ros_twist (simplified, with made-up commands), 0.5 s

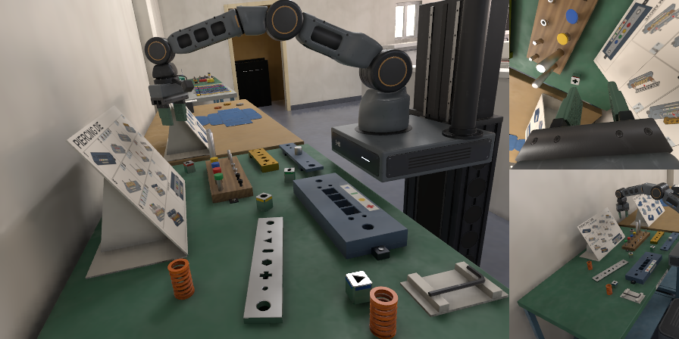R 659 -106 205, -1 0 -100, 71 71 0, 44. Base. Camera 592 870 371, -14 -93 -34, -98 19 -11

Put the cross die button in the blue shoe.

twist: {linear: {x: -0.007, y: -0.161, z: -0.193}, angular: {x: -0.01, y: -0.02, z: -0.80}}
gripper: {position: 0.044}
cmd_vel: {linear: {x: 0.000, y: 0.000}, angular: {z: 0.000}}
